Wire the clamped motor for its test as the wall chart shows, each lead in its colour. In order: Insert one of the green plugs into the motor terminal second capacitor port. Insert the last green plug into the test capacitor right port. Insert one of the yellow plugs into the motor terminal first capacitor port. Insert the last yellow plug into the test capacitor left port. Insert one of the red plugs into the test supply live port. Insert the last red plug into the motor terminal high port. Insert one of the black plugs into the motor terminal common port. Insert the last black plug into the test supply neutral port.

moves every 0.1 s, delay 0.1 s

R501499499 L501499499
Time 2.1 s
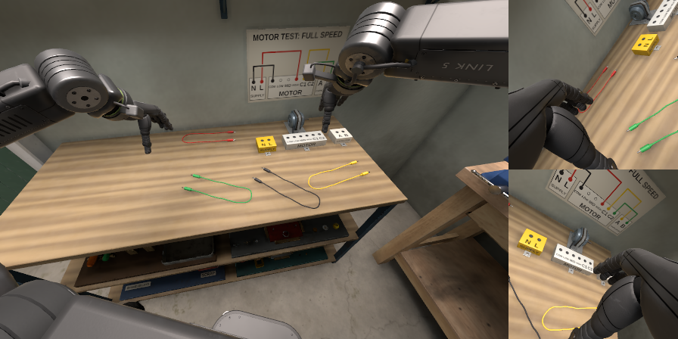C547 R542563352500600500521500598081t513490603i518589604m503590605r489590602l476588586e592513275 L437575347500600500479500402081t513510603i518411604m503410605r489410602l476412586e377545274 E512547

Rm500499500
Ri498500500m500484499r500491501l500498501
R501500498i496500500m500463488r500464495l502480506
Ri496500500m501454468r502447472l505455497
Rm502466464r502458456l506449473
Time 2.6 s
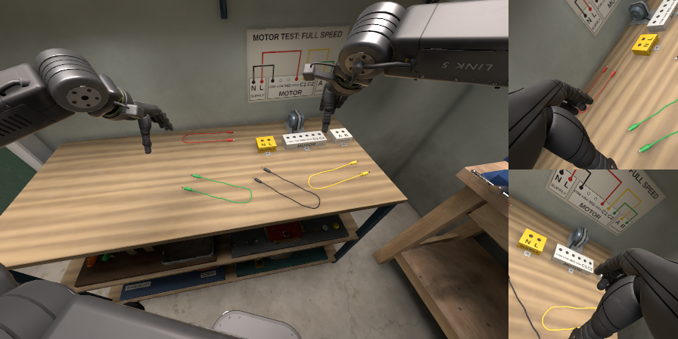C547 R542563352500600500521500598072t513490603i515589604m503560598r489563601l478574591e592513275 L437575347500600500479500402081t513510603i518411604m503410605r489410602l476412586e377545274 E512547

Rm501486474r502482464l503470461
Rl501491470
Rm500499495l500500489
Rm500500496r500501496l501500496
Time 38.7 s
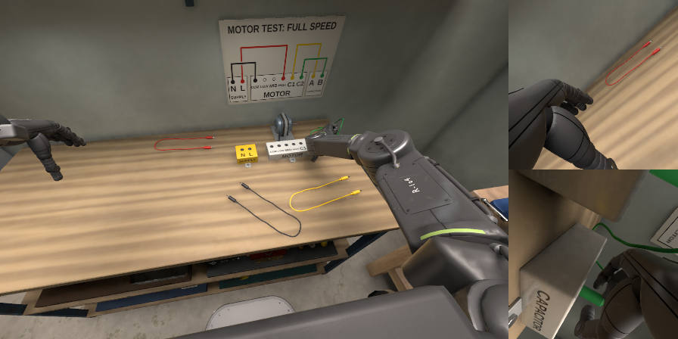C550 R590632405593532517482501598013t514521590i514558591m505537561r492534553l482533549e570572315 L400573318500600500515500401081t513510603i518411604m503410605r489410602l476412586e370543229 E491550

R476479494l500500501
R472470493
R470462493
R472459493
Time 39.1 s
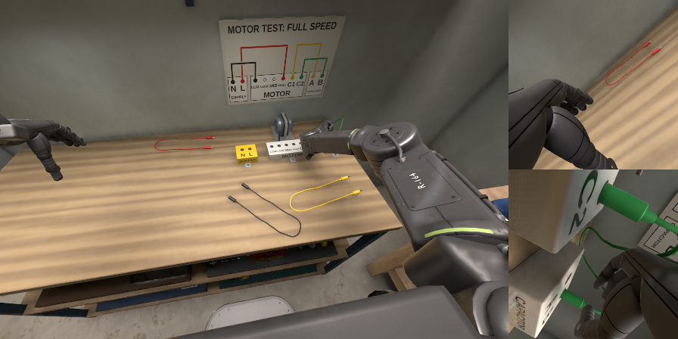C550 R583626404593532517482501598013t514521590i514558591m505537562r492534555l482533550e570566316 L400573318500600500515500401081t513510603i518411604m503410605r489410602l476412586e370543229 E491550

R477465495
R483473496
R490485497
R496492498
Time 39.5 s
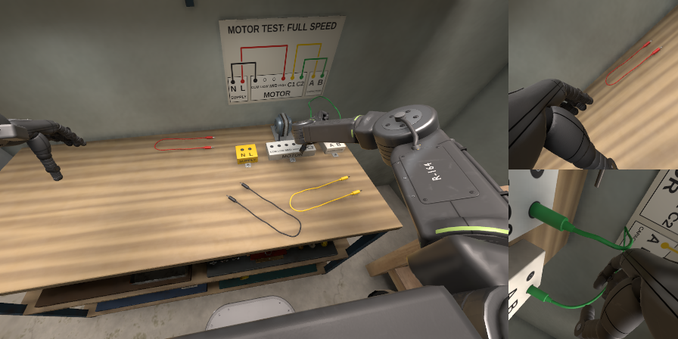C550 R575615402593532517482501598013t514521590i514558591m505537562r492534555l482533550e571558317 L400573318500600500515500401081t513510603i518411604m503410605r489410602l476412586e370543229 E491550

hold
hold
hold
hold
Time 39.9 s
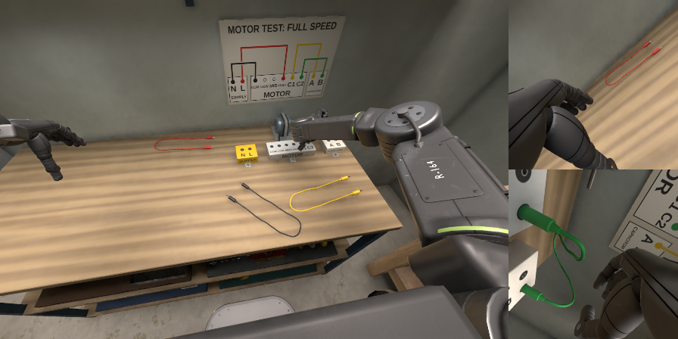C550 R573613402593532517482501598013t514521590i514558591m505537562r492534555l482533550e571557317 L400573318500600500515500401081t513510603i518411604m503410605r489410602l476412586e370543229 E491550

hold
hold
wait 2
Li499500500m500507500r500502500
Li497500500m500525495r500521501l501508504
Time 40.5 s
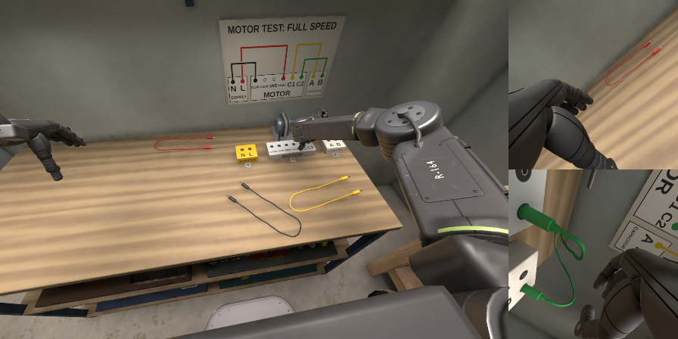C550 R573613402593532517482501598013t514521590i514558591m505537562r492534555l482533550e571557317 L400573318500600500515500401081t513510603i518411604m503410605r489410602l476412586e370543229 E491550

Li496500500m501544478r501546487l503534504
Li496500500m502542461r502549465l506552486
Lm501524465r502531455l505542464
Lr501510469l502519464
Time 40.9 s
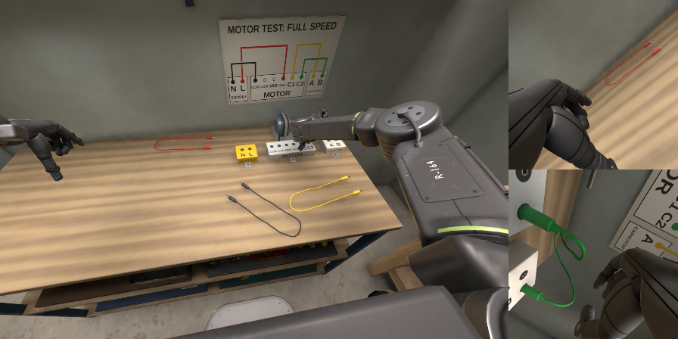C550 R573613402593532517482501598013t514521590i514558591m505537562r492534555l482533550e571557317 L400573318500600500515500401064t513510603i514411604m504456583r490457587l480449589e370543229 E491550

Ll500502478
Lm500501498r500500496l500500494
R500498498500500501500 Lt500497501i500503501l501500497
R497494496500499502500 Lt500492501i500508499
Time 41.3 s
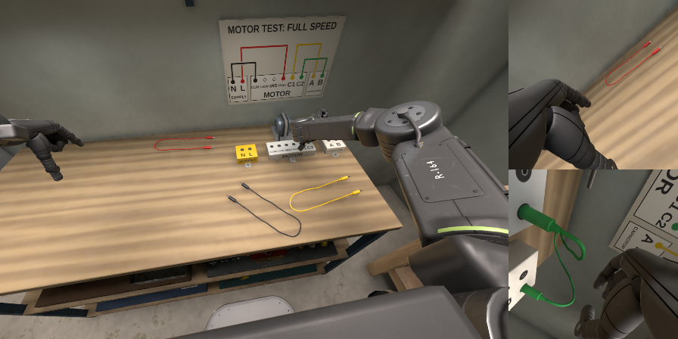C550 R573613402593532517482501598013t514521590i514558591m505537562r492534555l482533550e571557317 L400573318500600500515500401060t513511603i513412604m505463563r491466556l482468552e370543229 E491550

R494488491500498505500 Lt500490497i500512493
R488479485500497509500 Lt500488492i500512488
R483469478500496513500 Lt500489487i500510488
R476458472500494517500e529462487 Lt500489489i501510493
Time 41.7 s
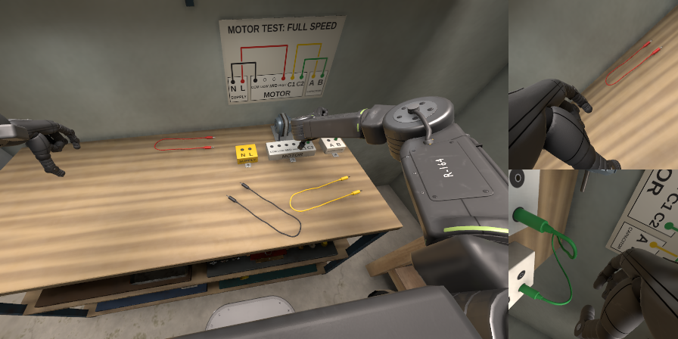C550 R571610400591536518480501598013t514521590i514558591m505537562r492534555l482533550e574554316 L400573318500600500515500401041t513499601i513427598m505464563r492466555l482468550e370543228 E491550

R472451466500493520500e530456483 Lt500489494i501510498
R469446463499493522500 Lt501489498i501505500
R468445461499493523500 Lt501495499i501505500
R468444461499493523500e527463475 Li500504500
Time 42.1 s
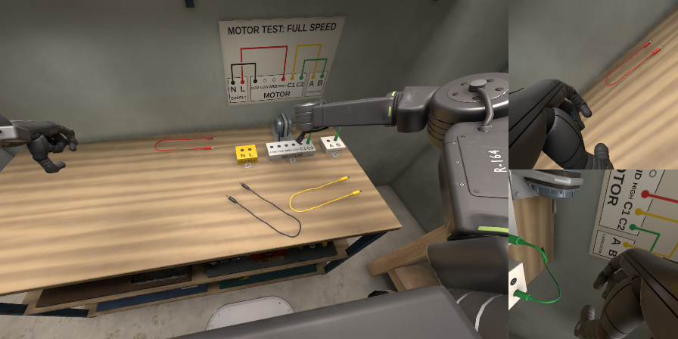C550 R562597391581554525473496596013t514521590i514558591m505537562r492534555l482533550e585541311 L400574318500600500515500401021t513485591i514438592m505464563r492466555l482468550e370544229 E491550

R468444461499492523500e524467475
R467444461499492524500e522471475 Lt500499500
R467444461499492524500e520476475 Lt500496500
R468444461499493524500e516474475 Lt500498500i501503499
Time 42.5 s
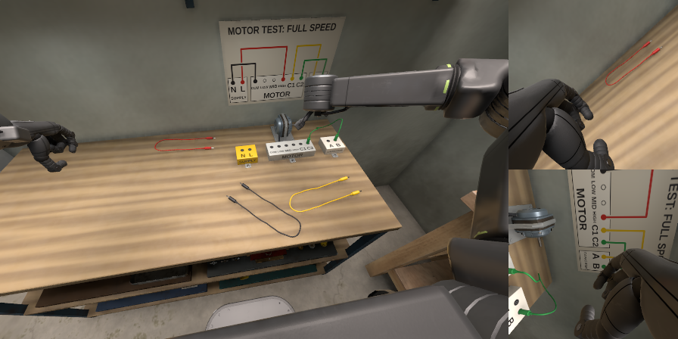C550 R551580379562572531467489594013t514521590i514558591m505537562r492534555l482533550e593531303 L400574319500600500515500401017t514482590i514442592m505464563r492466555l482468550e370544229 E491550

R468444461499493523500e514476476 Lt501492498i502509496m500500498r500500498l500500498
R468445461499492523500e514481477 Lt500499499i500502499m500499500r500499500l500499500
R468445461499492524500e512486480 Lt500500501i499497501r500500501
R468445461499492524500 Lm500500501r500500501l500500501
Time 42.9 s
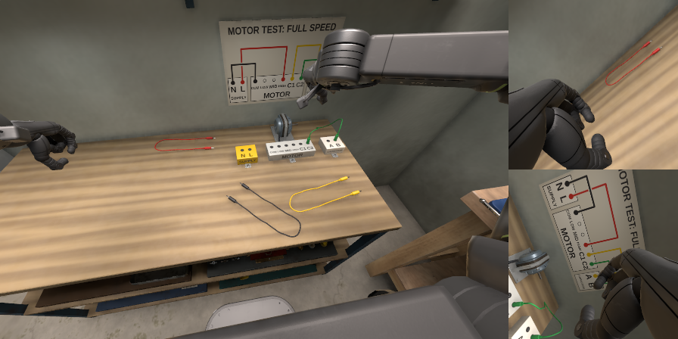C550 R540563367538586535463480591013t514521590i514558591m505537562r492534555l482533550e599523295 L400574319500600500515500401008t515477589i515448590m505464561r492466554l482467549e370544229 E491550

R468445461499492524500 Lt500501501
R468446462499492524500 Li500499500
R469448463500492523500
R472453466500493521500
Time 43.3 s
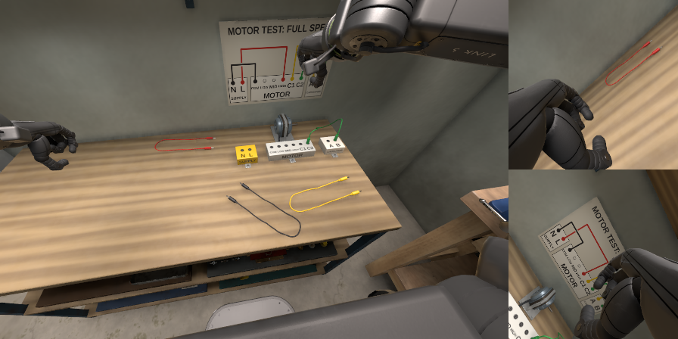C550 R528545355512592536462470588013t514521590i514558591m505537562r492534555l482533550e602520289 L400574319500600500515500401013t514479591i514443591m505463562r492466555l482467550e370544229 E491550

R476459471499494518500
R482468478499495514500e500492493
R488478485499496510500
R494488491
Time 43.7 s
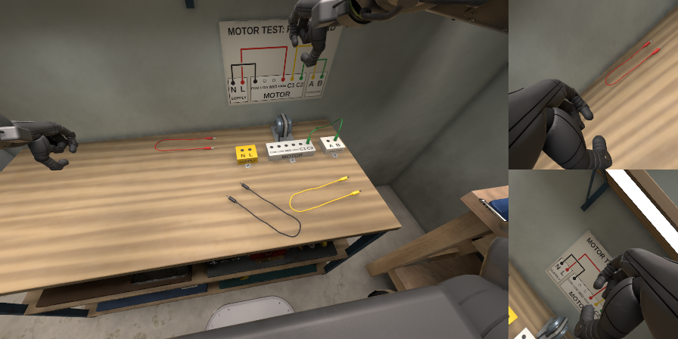C550 R519532345490593536463463585013t514521590i514558591m505537562r492534555l482533550e603517287 L400574319500600500515500401013t514479591i514443591m505464562r492466555l482467550e370543229 E491550

R498494495
hold
hold
hold
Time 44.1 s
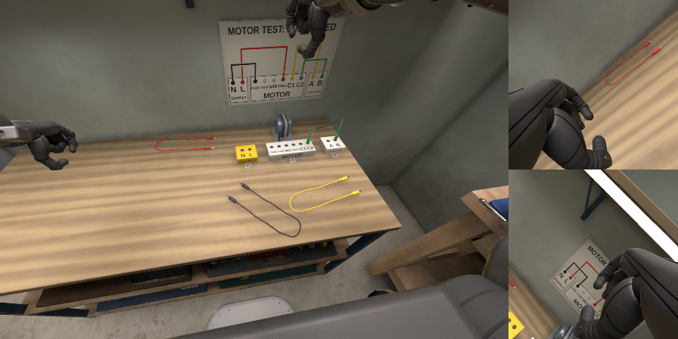C550 R517528343484592535463461584013t514521590i514558591m505537562r492534555l482533550e603516286 L400574319500600500515500401013t514479591i514443591m505464562r492466555l482467550e370543229 E491550

hold
hold
L501499498
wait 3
L501499499 B500499499
B499493492
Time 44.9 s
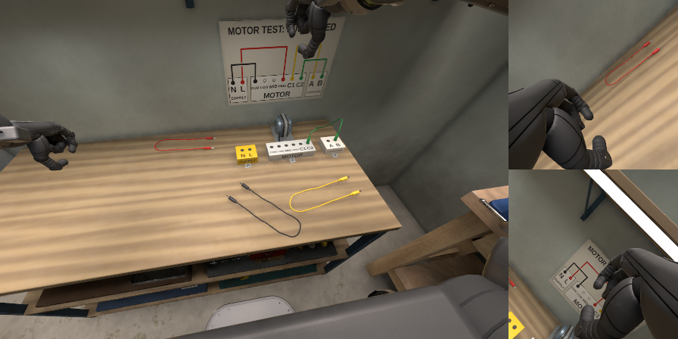C550 R517528343484592535463461584013t514521590i514558591m505537562r492534555l482533550e603516286 L400574319500600500515500401013t514479591i514443591m505464562r492466555l482467550e370544229 E491550

B497482479
L504498499 B495470464
B492458451
B490449441
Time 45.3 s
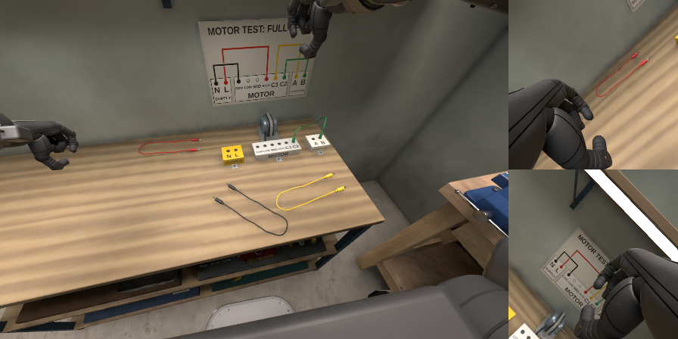C550 R518528343485592535463462584013t514521590i514558591m505537562r492534555l482533550e602517287 L401574319501600500515500401013t514479591i514443591m505464562r492466555l482467550e370543227 E491550

B488442433
B487438427
B486435423
B486435423
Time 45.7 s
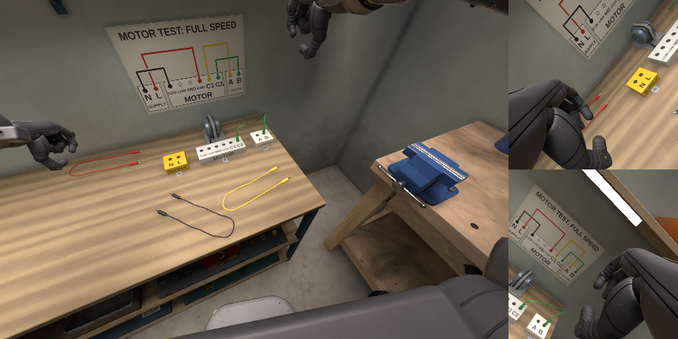C550 R517529343484592535463461584013t514521590i514558591m505537562r492534555l482533550e598516288 L400574318500600500515500401013t514479591i514443591m505464562r492466555l482467550e366543224 E491550

B486438426
B488443433
B490450441
B492459452
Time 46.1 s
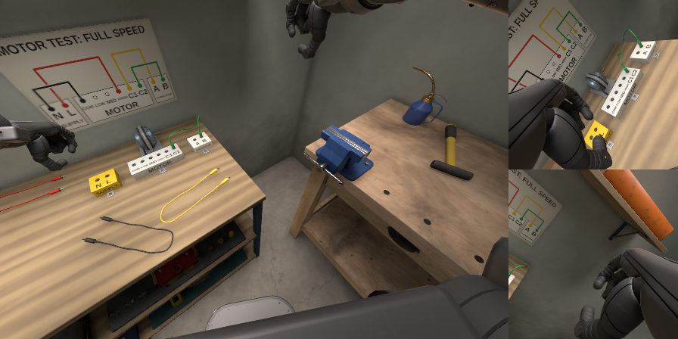C550 R517529343484592535463461584013t514521590i514558591m505537562r492534555l482533550e598516287 L400573318500600500515500401013t514479591i514443591m505464562r492466555l482467550e365544225 E491550

B494469464
B497481478
hold
hold
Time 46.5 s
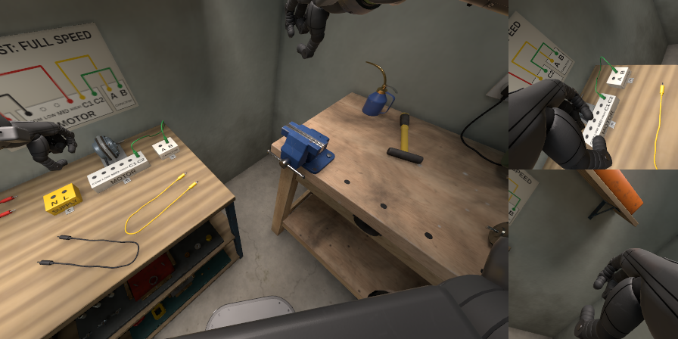C550 R516528343484592535463461584013t514521590i514558591m505537562r492534555l482533550e600516286 L399573318500600500515500401013t514479591i514443591m505464562r492466555l482467550e368544228 E491550

hold
hold
hold
hold
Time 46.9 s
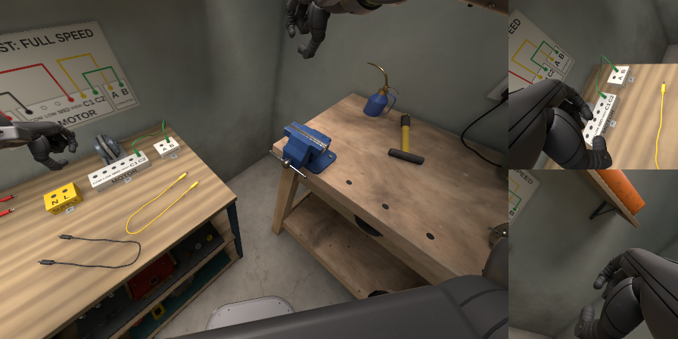C550 R517528343485592535463462584013t514521590i514558591m505537562r492534555l482533550e604516286 L400574319500600500515500401013t514479591i514443591m505464562r492466555l482467550e370544229 E491550

hold
hold
hold
hold
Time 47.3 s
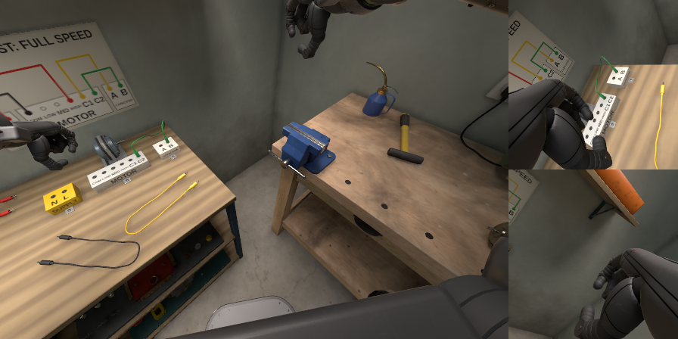C550 R517528343484592535463461584013t514521590i514558591m505537562r492534555l482533550e603516286 L400574318500600500515500401013t514479591i514443591m505464562r492466555l482467550e370544229 E491550

hold
hold
R501502499 L501502499
R501508499e500508501 L501507499e500507501
R501516499e500516501 L500516499e500515501
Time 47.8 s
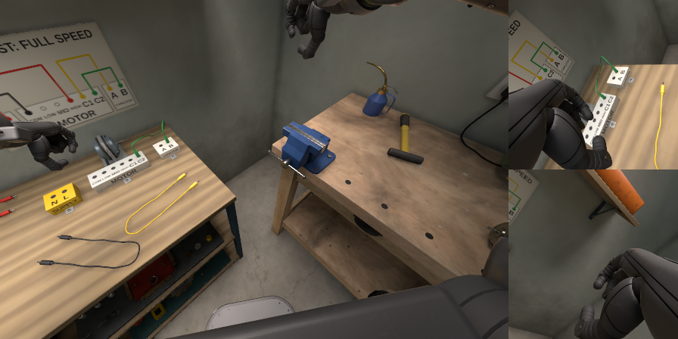C550 R517529343484592535463461584013t514521590i514558591m505537562r492534555l482533550e603516286 L400574319500600500515500401013t514479591i514443591m505464562r492466555l482467550e370544229 E491550

R501524499e500524501 L500524499e500523500
R501530499e500528501 L501530499e500527500
R501530499e500528501 L501529499e500528500
R501528499e500527500 L501528499e500526501
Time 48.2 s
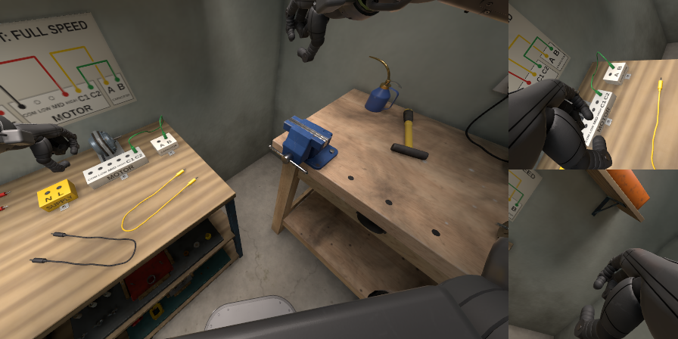C550 R517530343484592535463461584013t514521590i514558591m505537562r492534555l482533550e603516286 L400575318500600500515500401013t514479591i514443591m505464562r492466555l482467550e370543229 E491550

R500526499e499526500 L501526499e500526501
R500527499e499528500 L501527499e500527501
R500528499e499529501 L501527499e500528501
R501528499e500529501 L500528499e500528501
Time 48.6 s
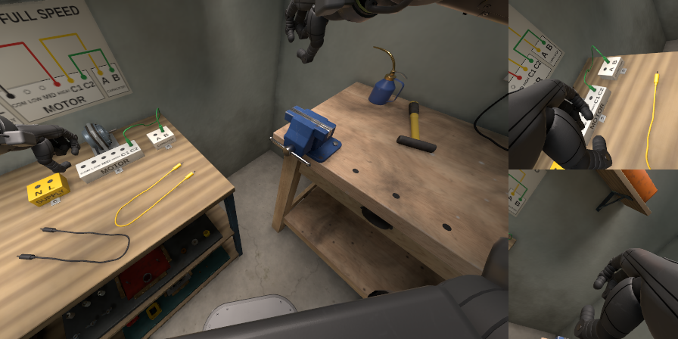C550 R517530343484592535463461584013t514521590i514558591m505537562r492534555l482533550e603516286 L400575319500600500515500401013t514479591i514443591m505464562r492466555l482467550e370543229 E491550

R501526499e500527500 L500525499e500526501
R501525498e500527500 L500525499e500526501
R501524498e499527500 L501524499e500526501
R501520499e498525500 L501520499e500525502
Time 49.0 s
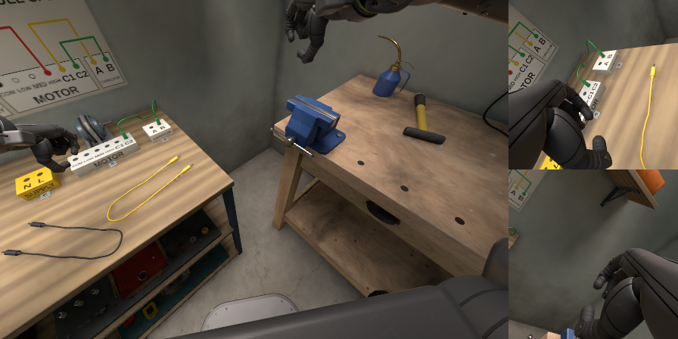C550 R517530343484592535463461584013t514521590i514558591m505537562r492534555l482533550e603516286 L400575318500600500515500401013t514479591i514443591m505464562r492466555l482467550e370543229 E491550

R501513499e498517500 L501513499
hold
hold
hold
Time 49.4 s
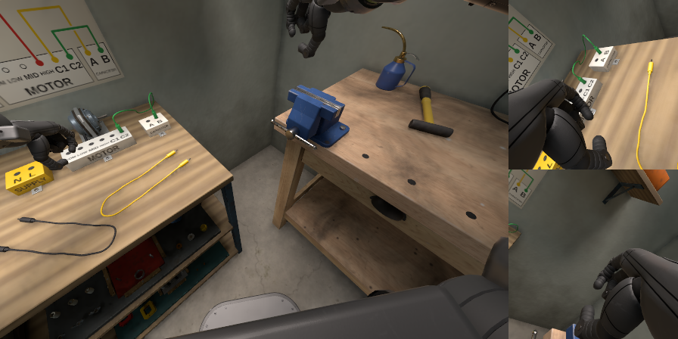C550 R517528343484592535463461584013t514521590i514558591m505537562r492534555l482533550e603516286 L400573318500600500515500401013t514479591i514443591m505464562r492466555l482467550e370544229 E491550

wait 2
E504500
E523500
E554500
E588500
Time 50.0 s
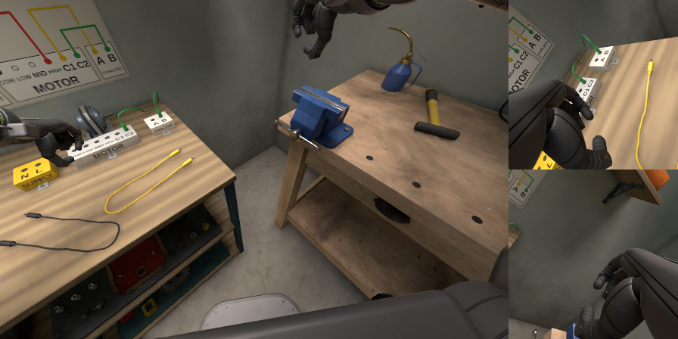C550 R522528342486592536466461586013t514521590i514558591m505537562r492534555l482533550e605516281 L404574323500600500511500401013t514479591i514443591m505464562r492466555l482467550e370544235 E494550

E613500
E622500
L500499499 E611500
E582500
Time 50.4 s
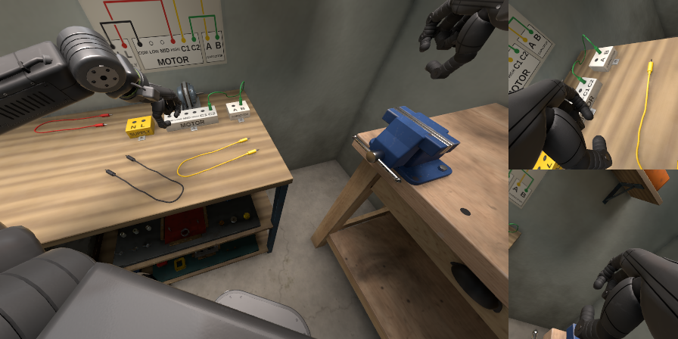C550 R568528321503592538507461592013t514521590i514558591m505537562r492534555l482533550e616516229 L454574355500600500466500406013t514479591i514443591m505464562r492466555l482467550e384544291 E520550

hold
hold
hold
hold
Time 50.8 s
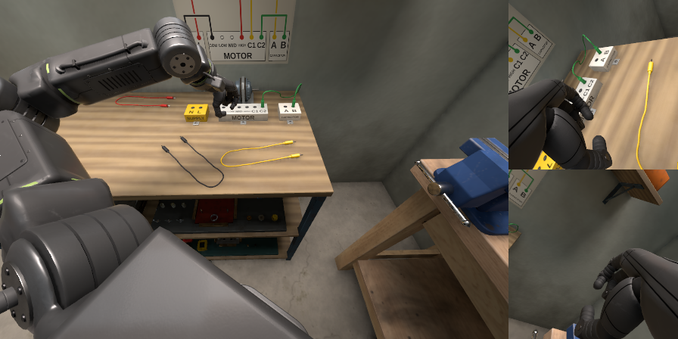C550 R586528304511592537527461588013t514521590i514558591m505537562r492534555l482533550e613516204 L481574362500600500447500415013t514479591i514443591m505464562r492466555l482467550e400544314 E532550

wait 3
L506503498500497498500
L513507497499494496500
L525514496499488493500
L535521495498482490500
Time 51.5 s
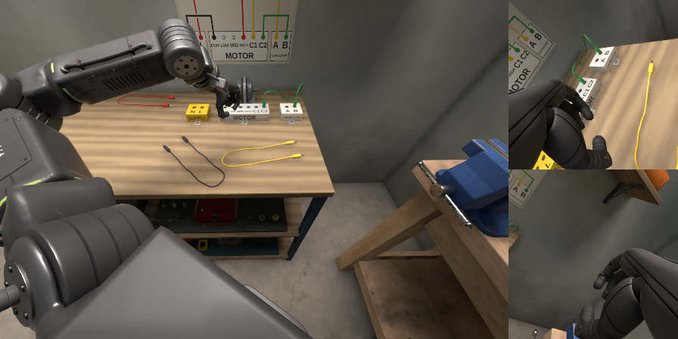C550 R586528303511592537527461588013t514521590i514558591m505537562r492534555l482533550e613516204 L483574362502600500449501414013t514479591i514443591m505464562r492466555l482467550e401543315 E532550

L547528493498476487500
L556534492497471484500
L562537490497469482500
L564539490497469481500
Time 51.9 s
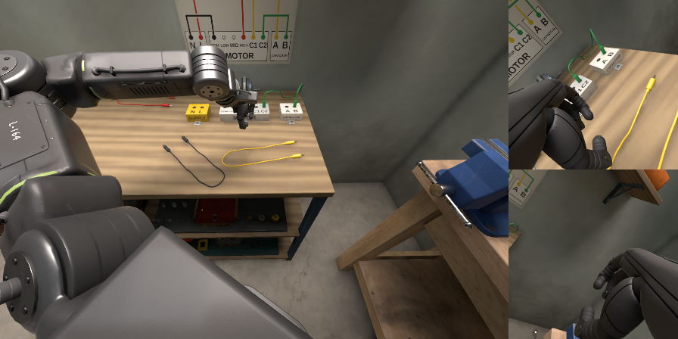C550 R586528303512592537527461588013t514521590i514558591m505537562r492534555l482533550e613516204 L497583360514599499471503404013t514479591i514443591m505464562r492466555l482467550e410537322 E532550

L560541490498471482500
L553542491498474484500
L541540492499480488500
L529536494499485491500
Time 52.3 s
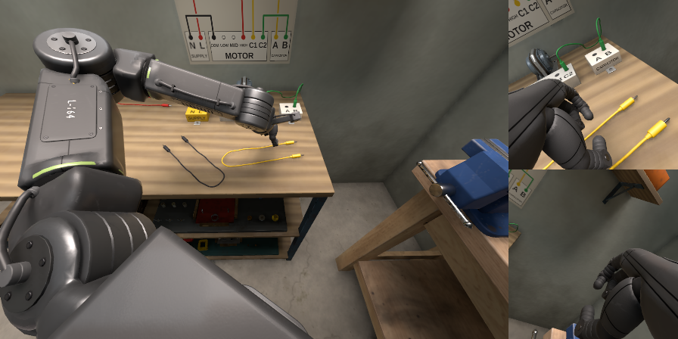C550 R586529303511592537527461588013t514521590i514558591m505537562r492534555l482533550e613516203 L517596358532595504505502400013t514479591i514443591m505464562r492466555l482467550e431534333 E532550

L516529496499491494500
L507521498500495496500
L502512499
L500506499500499499500
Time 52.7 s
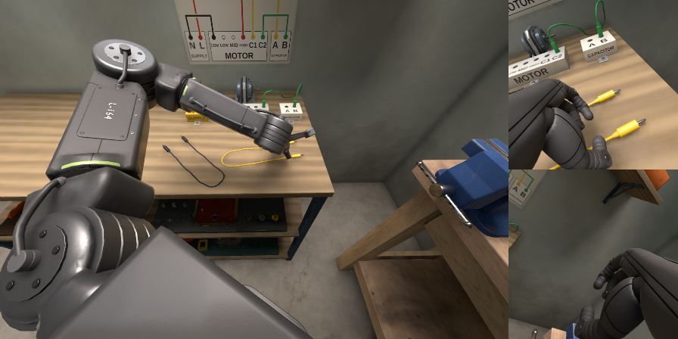C550 R586529303511592537527461588013t514521590i514558591m505537562r492534555l482533550e613516203 L525606356539592507518500402013t514479591i514443591m505464562r492466555l482467550e441540337 E532550

hold
hold
hold
hold
hold
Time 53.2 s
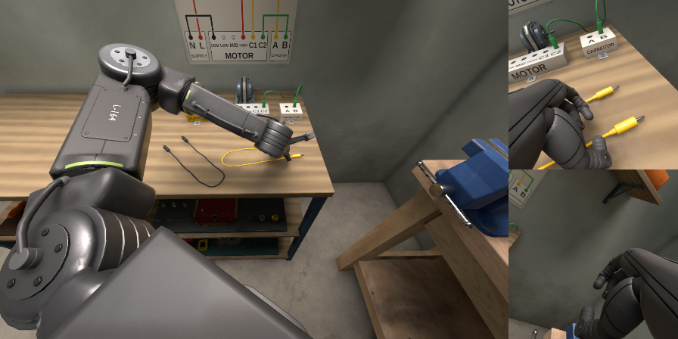C550 R586528303511592537527461588013t514521590i514558591m505537562r492534555l482533550e613516203 L525608356540591507519500402013t514479591i514443591m505464562r492466555l482467550e442541338 E532550

L499499500
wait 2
L502501500t500498499i500502500
L506502501t500494498i500505498m500500498r500500499l500500498e510497501
L512506502t500499500i500501500m500499500r500500501l500500499e515501503
L517508503m500500501r500500501e519502504
L517511502m500500501l500500501e520506504
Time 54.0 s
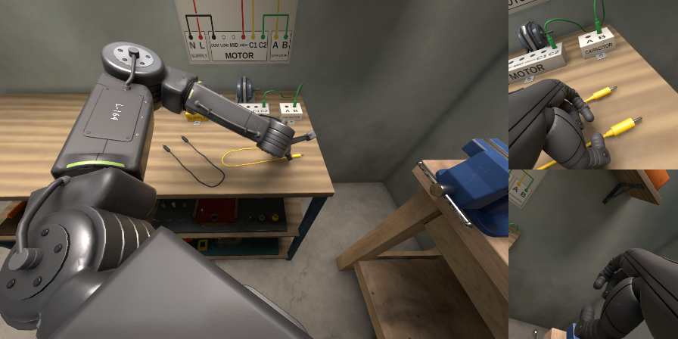C550 R586528303511592537527461588013t514521590i514558591m505537562r492534555l482533550e613516203 L527608357540591507519500402008t514475590i515446590m505463561r492466555l482467549e444540338 E532550

L515511502e519505503
L510511501
L505510500r500500499
L502508500
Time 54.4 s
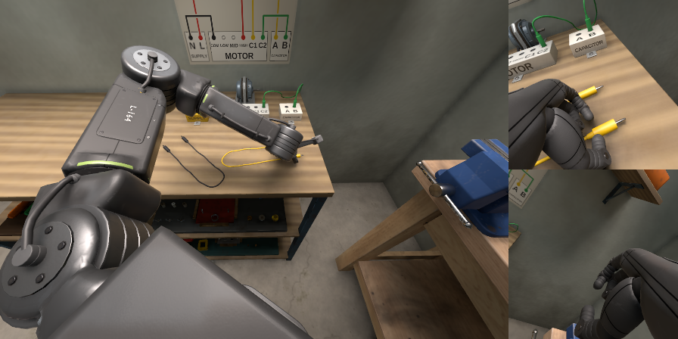C550 R586529303511592537527461588013t514521590i514558591m505537562r492534555l482533550e613516203 L532613358540591507519500402011t514477591i514444591m505463562r492466556l482467550e450542339 E532550

L500506500500501500500
hold
hold
L499500499
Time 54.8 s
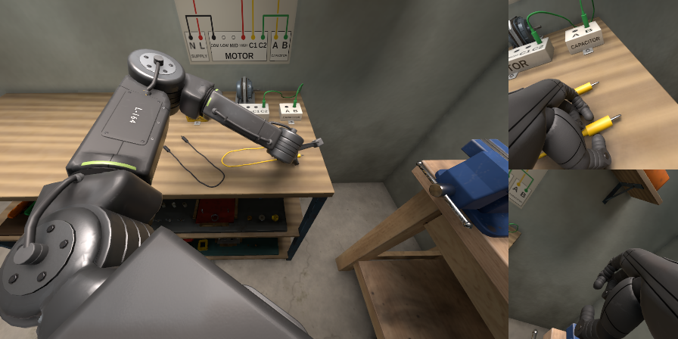C550 R586529303511592537527461588013t514521590i514558591m505537562r492534555l482533550e613516203 L533615358540591507518500402011t514477590i514444591m505463562r492466555l482467550e451544339 E532550

Lt500497500i500502500
Lt500495500i501505500
hold
Li501505500
Li500505500
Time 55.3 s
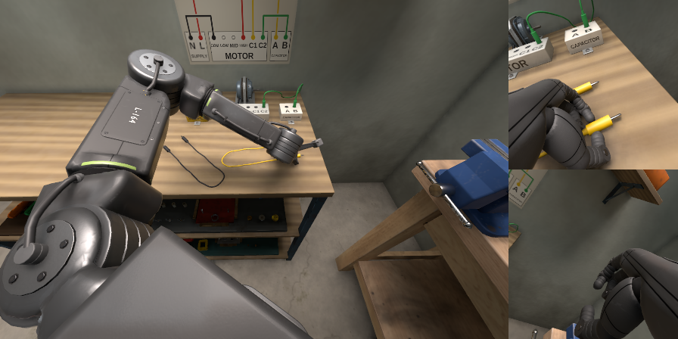C550 R586529303511592537527461588013t514521590i514558591m505537562r492534555l482533550e613516203 L533615358540591507518500402005t515474590i515448591m505463562r492466555l482467550e451544339 E532550

Lt500499500i500505500
Lt500500499i500502499
Lt500495497i501505497m500500498r500500498l501500498
Lt501491495i502508494m500500497
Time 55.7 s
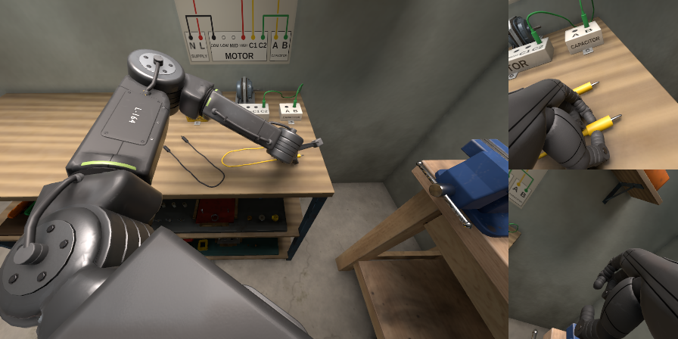C550 R586529303511592537527461588013t514521590i514558591m505537562r492534555l482533550e613516203 L533615358540591507518500402003t515473590i515451592m505464562r492466555l482467550e451544339 E532550

Lt501492496i502507495r500500497
Lt501494498i501506498m500500497l501500498
L499497499t500496499i500504499r500500498
L499494500m500500497r500500498l501500498
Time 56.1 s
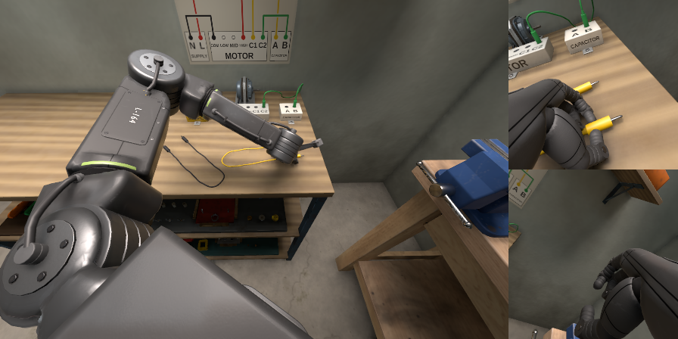C550 R586529303511592537527461588013t514521590i514558591m505537562r492534555l482533550e613516203 L533615358540591507518500402002t515472589i516452590m505463559r492466552l483467548e451544339 E532550

L499485500r500500498l500500498
L500476499m500500497r500500498l500500498
L500470499
L500471499m500500498r500499498l500499498e495485497
